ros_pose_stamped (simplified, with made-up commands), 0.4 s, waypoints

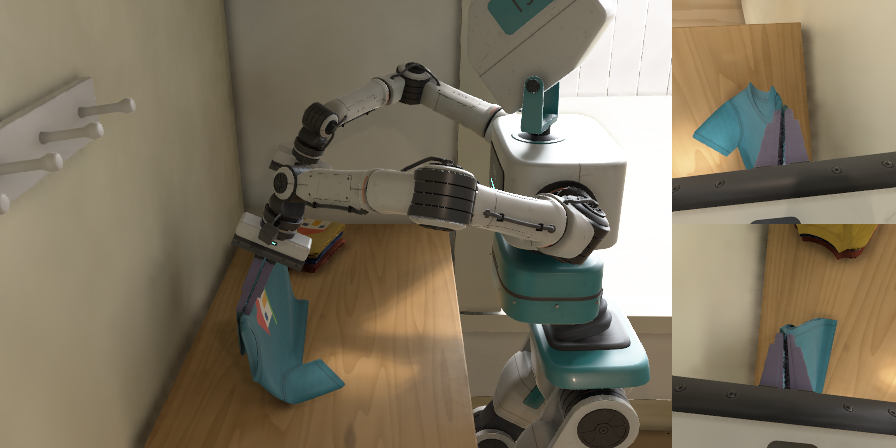R 610 -162 223, 41 0 -91, -91 0 -41, 4. L 612 226 224, 42 0 -91, 91 0 42, 4. Base. Camera 329 1361 887, 9 -91 -40, -100 -8 -4
right_pose: {position: {x: 0.6103, y: -0.1620, z: 0.2234}, orientation: {x: -0.691, y: 0.692, z: -0.149, w: 0.149}}
right_gripper: {position: 0.0035}
left_pose: {position: {x: 0.6122, y: 0.2261, z: 0.2242}, orientation: {x: 0.690, y: 0.692, z: 0.149, w: 0.152}}
left_gripper: {position: 0.0038}
base: {forward: 0.0000, left: 0.0000, turn_left: 0.000}

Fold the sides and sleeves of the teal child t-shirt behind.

right_pose: {position: {x: 0.6243, y: -0.1621, z: 0.2803}, orientation: {x: -0.680, y: 0.685, z: -0.186, w: 0.183}}
right_gripper: {position: 0.0037}
left_pose: {position: {x: 0.6259, y: 0.2259, z: 0.2808}, orientation: {x: 0.682, y: 0.683, z: 0.184, w: 0.186}}
base: {forward: -0.0002, left: 0.0000, turn_left: 0.000}
